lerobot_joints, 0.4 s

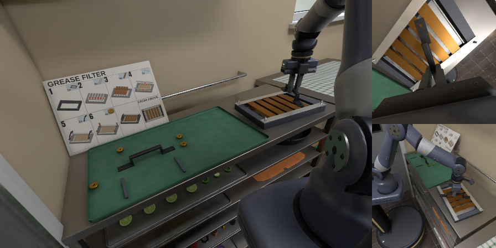R joints 27 44 70 1 67 -10, 529 -231 114, 0 1 -100, -29 -96 -1, 13. Torso joints 532. Base. Camera -83 298 417, 85 -9 -52, -17 -98 -10
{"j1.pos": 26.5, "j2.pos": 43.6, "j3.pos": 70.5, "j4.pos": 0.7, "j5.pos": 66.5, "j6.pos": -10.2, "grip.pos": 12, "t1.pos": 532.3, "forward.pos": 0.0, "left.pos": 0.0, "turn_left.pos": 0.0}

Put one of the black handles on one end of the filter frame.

{"j1.pos": 31.4, "j2.pos": 54.1, "j3.pos": 51.7, "j4.pos": 0.1, "j5.pos": 74.3, "j6.pos": -30.8, "grip.pos": 0, "t1.pos": 532.3, "forward.pos": 0.0, "left.pos": 0.1, "turn_left.pos": 0.0}
